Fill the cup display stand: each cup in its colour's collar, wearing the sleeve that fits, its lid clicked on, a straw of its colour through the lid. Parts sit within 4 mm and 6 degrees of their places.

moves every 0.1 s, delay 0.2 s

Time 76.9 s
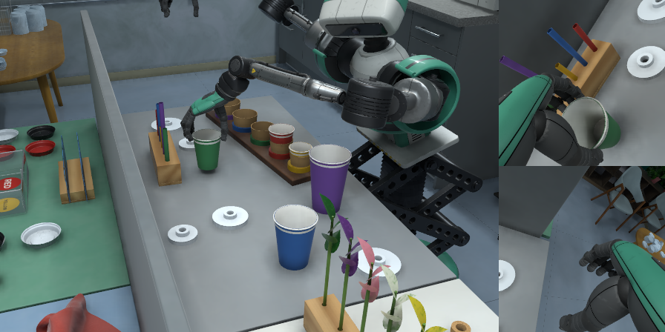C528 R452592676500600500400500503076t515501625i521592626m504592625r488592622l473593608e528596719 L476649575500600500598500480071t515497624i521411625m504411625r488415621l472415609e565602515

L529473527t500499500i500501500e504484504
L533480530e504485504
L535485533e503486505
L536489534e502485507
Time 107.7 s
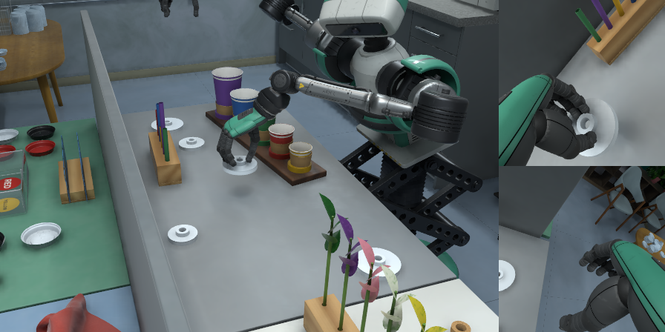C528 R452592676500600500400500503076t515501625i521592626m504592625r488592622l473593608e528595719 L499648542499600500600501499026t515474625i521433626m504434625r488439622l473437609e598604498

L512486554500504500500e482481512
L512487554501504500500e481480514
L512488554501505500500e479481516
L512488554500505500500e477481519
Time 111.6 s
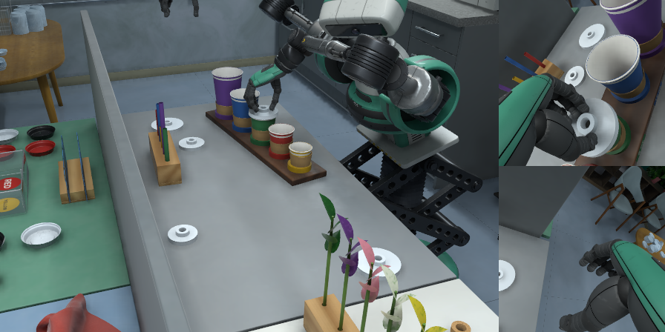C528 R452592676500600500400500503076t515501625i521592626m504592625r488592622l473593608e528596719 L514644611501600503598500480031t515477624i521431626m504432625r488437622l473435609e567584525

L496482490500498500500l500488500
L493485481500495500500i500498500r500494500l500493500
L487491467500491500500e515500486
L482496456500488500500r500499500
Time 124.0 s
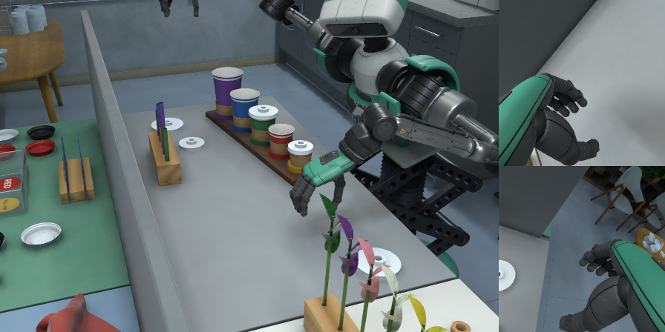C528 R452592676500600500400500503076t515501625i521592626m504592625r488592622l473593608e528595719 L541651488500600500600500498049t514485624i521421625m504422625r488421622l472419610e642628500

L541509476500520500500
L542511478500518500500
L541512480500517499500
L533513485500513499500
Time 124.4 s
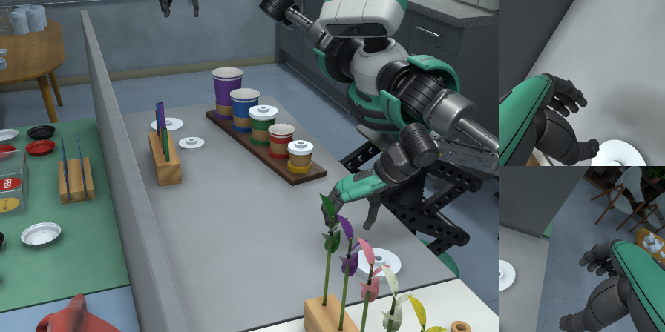C528 R452592676500600500400500503076t515501625i521592626m504592625r488592622l473593608e528595719 L557655478499600501596501471049t514485624i521421625m504422625r488421622l472419610e647635504

L522512490499509499500
L511508496
hold
L500500500500500500500
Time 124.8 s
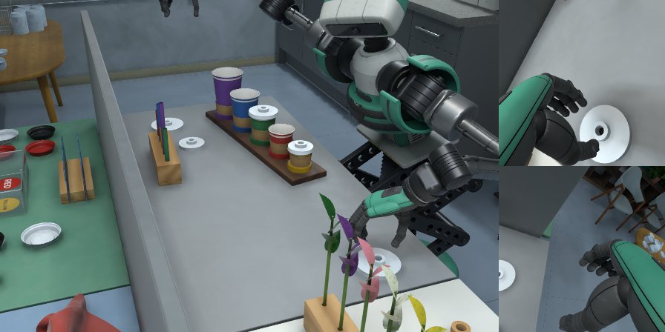C528 R452592676500600500400500503076t515501625i521592626m504592625r488592622l473593608e528595719 L569660472500600500590500456049t514485624i521421625m504422625r488421622l472419610e651637506

hold
hold
L500508499t501496500i500503500m500503500r500503500l500501500
L499517499t501494500i500505500m500505500r500505500l500503500e501505502
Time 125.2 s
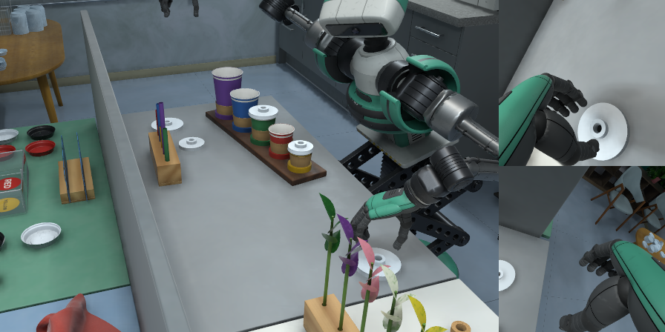C528 R452592676500600500400500503076t515501625i521592626m504592625r488592622l473593608e528595719 L570660472500600500589500455049t514485624i521421625m504422625r488421622l472419610e651637507

L499523499r500505500e502507503
L499521500t500499500i500501500m501500500l500504500
L500516500t500495500i499502500m500501500r500502500
L500508500t500499500m500501500l500500499
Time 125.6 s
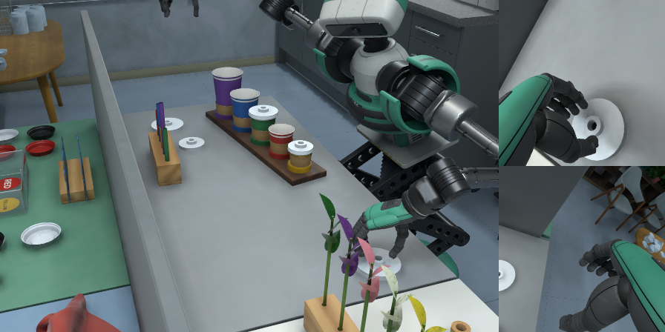C528 R452592676500600500400500503076t515501625i521592626m504592625r488592622l473593608e528596719 L569667472500600500590500455039t515480624i521425625m504426625r488426622l472422610e652639507

L501504500t500498500l500501500
Lt500495499i500504499m500503499l500501500
L500501500t500501500i501501500m500501500
Li501501500
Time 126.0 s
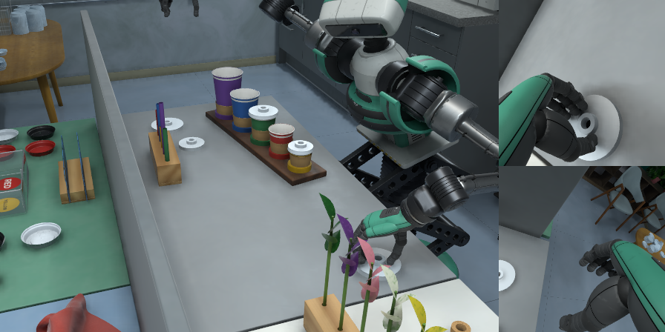C528 R452592676500600500400500503076t515501625i521592626m504592625r488592622l473593608e528596719 L569670472500600500590500455035t515477624i520427625m504427625r488427622l472424609e652639508

Lt500500501i500501501m500501501r500503500l500502500
Lt499497500i500504500m500504500r500505500l500504500
Li500504500m500505500r500505500
Lt500495500i500506500m500505500r500505500l500504500
Lt500501500m500505500r500505500l500505500
Lt500501500i500506500m500505500r500505500l500505500
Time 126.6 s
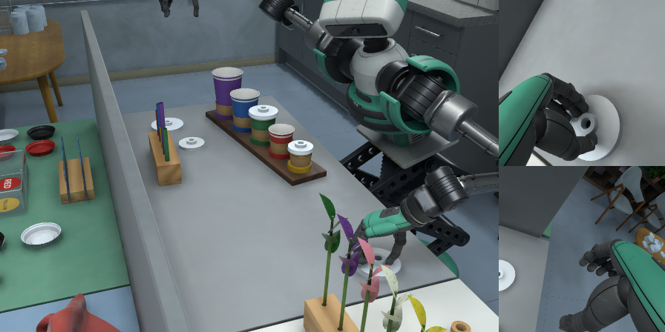C528 R452592676500600500400500503076t515501625i521592626m504592625r488592622l473593608e528596719 L569670472500600500590500455031t515476624i521430625m504431625r488431622l472428609e652639508

Li500508499m500505500r500505500l500505500
Li500507500m500502500r500505500l500506500
Lt500495499i500502499r500504500l500506500
Lt501489498i500502499m500500499
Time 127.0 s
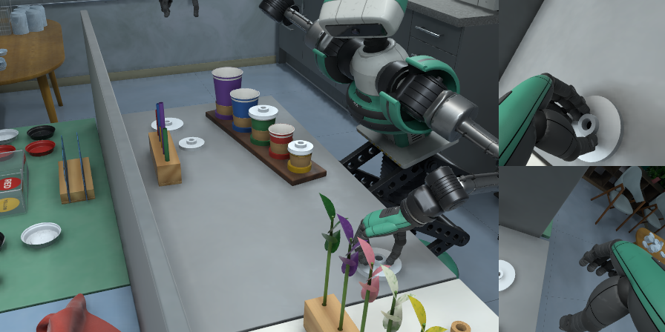C528 R452592676500600500400500503076t515501625i521592626m504592625r488592622l473593608e528596719 L569670472500600500590500455028t515478625i521435626m504437626r488437622l472434610e652639508

Lt501488498m500501499
Li500504499m500502499r500501500
Lt501492499m500503499
hold
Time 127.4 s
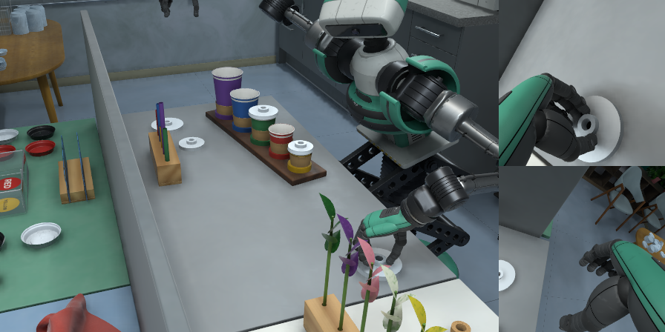C528 R452592676500600500400500503076t515501625i521592626m504592625r488592622l473593608e528596719 L569670472500600500590500455026t515477624i521435626m504436625r488441622l472439610e652639508

hold
L500492501
L499483505
L494476515t501493499i499504499
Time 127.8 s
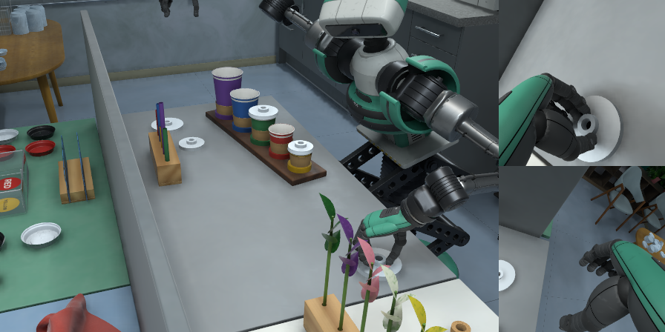C528 R452592676500600500400500503076t515501625i521592626m504592625r488592622l473593608e528596719 L569670472500600500590500455026t515476624i522435626m504436625r488442622l472440610e652639508

L489474526t501494499
L485475537e499501500
L482478543e497502499
L480480547e497499498
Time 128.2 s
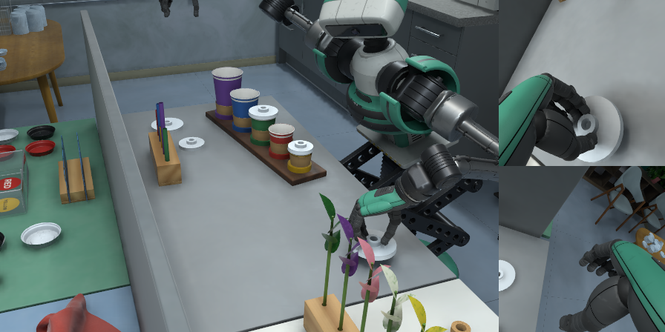C528 R452592676500600500400500503076t515501625i521592626m504592625r488592622l473593608e528596719 L566661479500600500589500455026t515476624i521435626m504436625r488442622l472440610e652638508

L480483548e495497496
L480484548t500493499
L480485548t500492498i500505499
L479486549
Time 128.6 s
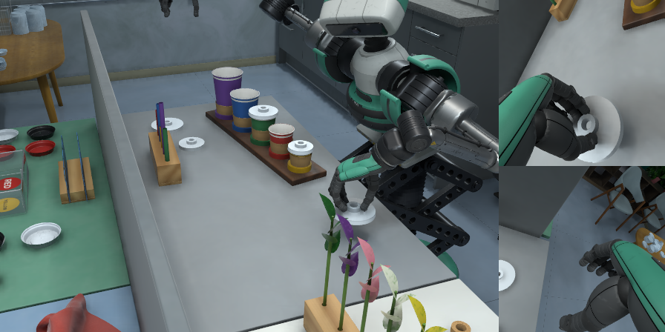C528 R452592676500600500400500503076t515501625i521592626m504592625r488592622l473593608e528595719 L558653499500600500589500455026t516476625i521435626m504436625r488442622l472440610e651638507

L480487549500500500500
L480487549e482486488
L479488549e477483487
L479488549
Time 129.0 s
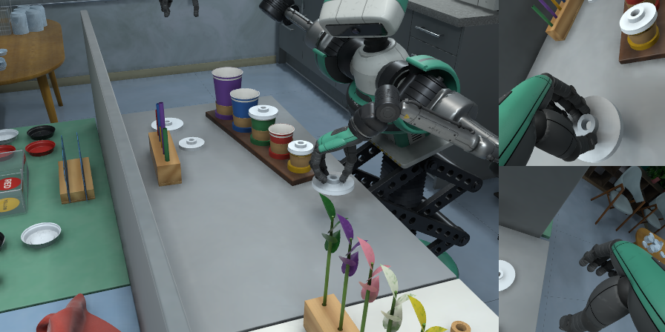C528 R452592676500600500400500503076t515501625i521592626m504592625r488592622l473593608e528596719 L550647519501600500589499455025t515476624i521435626m504436625r488442622l472440610e647633503

L480489550
L479489550
L479489550
L479489550
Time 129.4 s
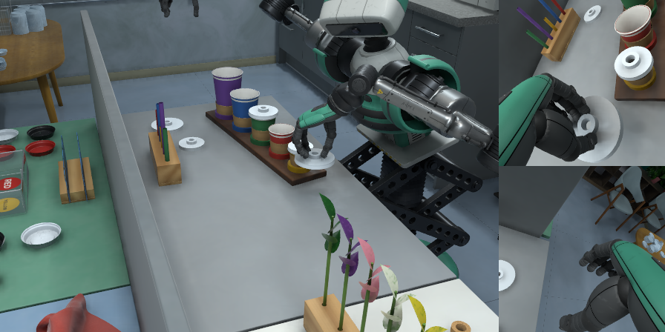C528 R452592676500600500400500503076t515501625i521592626m504592625r488592622l473593608e528595719 L541642539501600500589499455025t515476624i521435626m504436625r488442622l472440610e636623498

L479489549
L478490549
L478490550
L479490550
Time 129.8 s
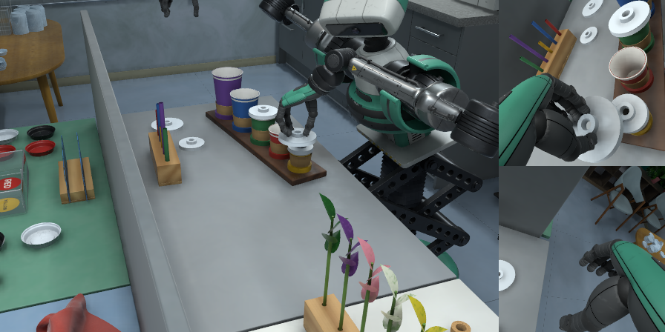C528 R452592676500600500400500503076t515501625i521592626m504592625r488592622l473593608e528595719 L532638560501600500589499455025t515476624i521435626m504436625r488442622l472440610e619609495

L479490550
L479490550e455468523
L479491550e457468529
L479491550500499501500
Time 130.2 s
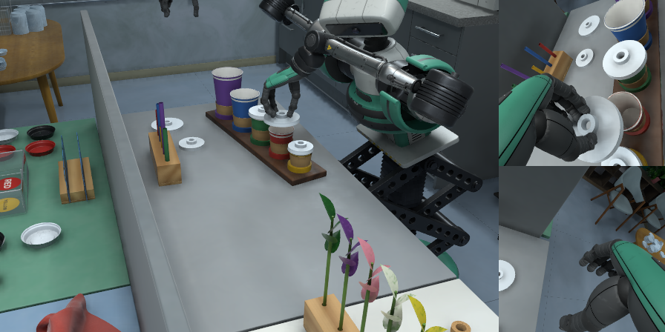C528 R452592676500600500400500503076t515501625i521592626m504592625r488592622l473593608e528595719 L523634581501600500589499455025t515476624i521435626m504436625r488442622l472440610e598595500

L479491550
L479492550e462481538
L479493550501500501500e466483540
L479495550e469486542
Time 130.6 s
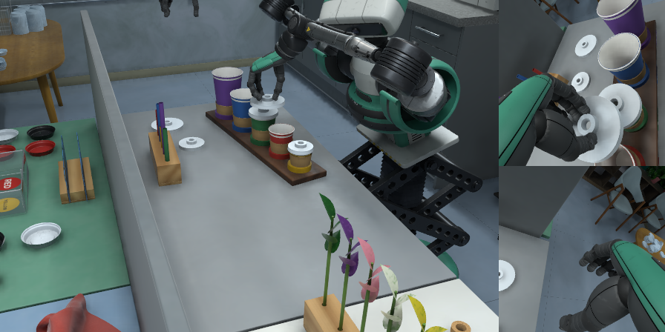C528 R452592676500600500400500503076t515501625i521592626m504592625r488592622l473593608e528595719 L515631602501600500590499456025t515476624i521435626m504436625r488442622l472440610e580583514

L479496549e471490544
L479498547e474494543
L481501543e478497540
L486505531
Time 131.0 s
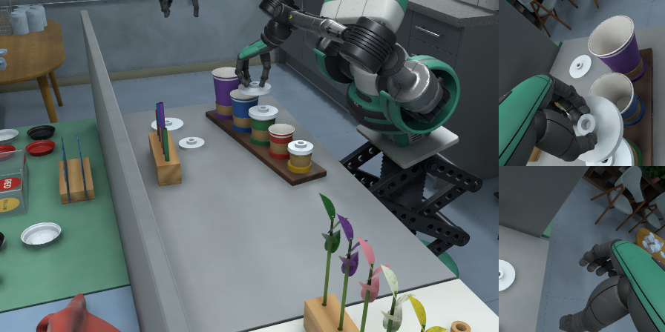C528 R452592676500600500400500503076t515501625i521592626m504592625r488592622l473593608e528596719 L506629622501600500590499455025t515476624i521435626m504436625r488442622l472440610e566577532

L491508519
L496506507
Lt500495499i500504499
L500500499
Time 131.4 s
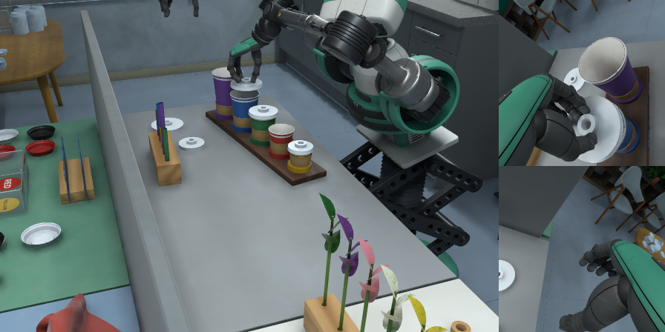C528 R452592676500600500400500503076t515501625i521592626m504592625r488592622l473593608e528596719 L501632634501600500590499455025t515476624i521435626m504436625r488442622l472440610e559577545

hold
hold
L499503501501500501500
L497507501502500501500
L498512501
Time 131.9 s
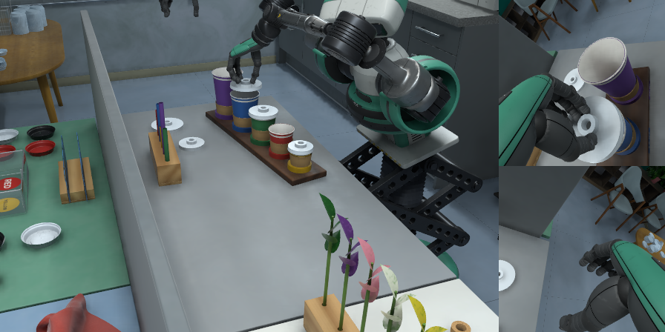C528 R452592676500600500400500503076t515501625i521592626m504592625r488592622l473593608e528596719 L501632634500600500590500455026t515477624i521435626m504436625r488442622l472440610e559578545

L499515500501500500500
L500514500
L500511500
L500508500
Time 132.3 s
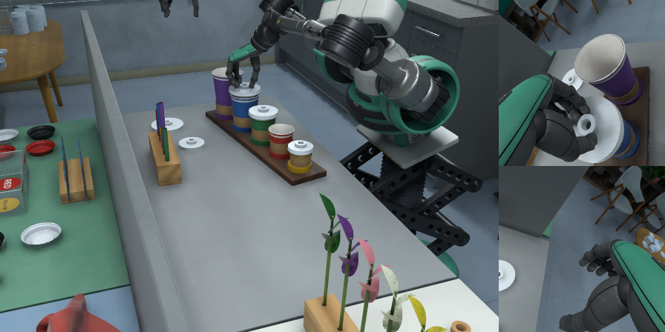C528 R452592676500600500400500503076t515501625i521592626m504592625r488592622l473593608e528596719 L500636635500600502590501456026t515477624i521435626m504436625r488442622l472440610e557579545

L500507500e500499502
L500509500t500493499i499504499
L500511500t501492499
L500512500t501491499
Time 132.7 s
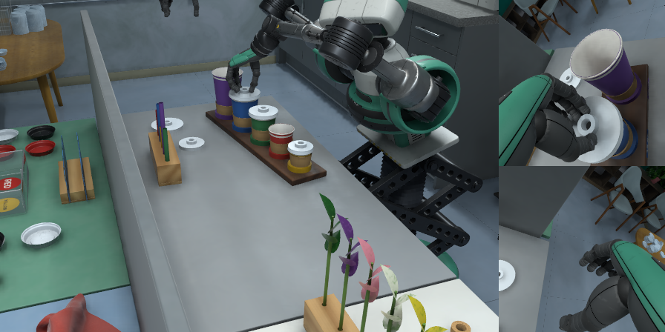C528 R452592676500600500400500503076t515501625i521592626m504592625r488592622l473593608e528596719 L500639635499600503590502456026t515477624i521436626m504437625r488442622l472440610e557580545

L499513499i500504499
hold
hold
R495511494500497500500t500503500i500496500m500495500r500495500l500494501 L499508500t500496500i500502500m500501500
R493523487500493500500t500509500i500491500m500489500r500490500l500489501 L500503500t499500500i499500500m500501500
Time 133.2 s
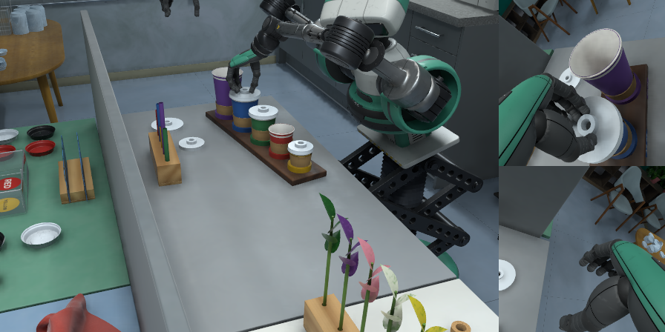C528 R452592676500600500400500503076t515501625i521592626m504592625r488592622l473593608e528596719 L500639635500600503590502455026t515477624i521436625m504437625r488442622l472440610e557580545

R491534481500489500500t500510500i500490500m500488500r500489500l499492501 L500501500t500501500i500499500m500499500r500499500l500499500
R491539477500487500500t500509500i500490500m500495500r500495500l499499499 L500500500t500502500i500498500m500498500r500498500l500498500
R491542475500486500500t500502500i500497500m500496500r500495500l499499499 L500499500t500503500i500497500m500497500r500497500l500497500
R490544474499485500500t499502500i500496500 L500497500t500503500i500496500m500497500r500496500l500496500
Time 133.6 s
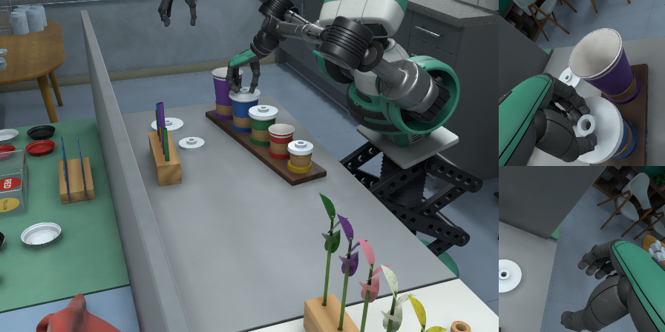C528 R450600671500600500400500494060t515508625i521585626m504582626r488584622l473582610e527599720 L500639635500600503590501455027t514478624i521436626m504436625r488442622l472439610e557580545

R490544475499485500500t499503500 L500488499t500509500i500489500m500489500r500491500l500491500
R491544475500486500500 L501477497t500506500i500491500r500485500l500489500
R491545475500487500500t500502499i500498499m500499499 L503469488t500502500l501489500e511491490
R492546476500487500500t500502499i500498499 L506465477t501498500r500491500l500491500e515491482
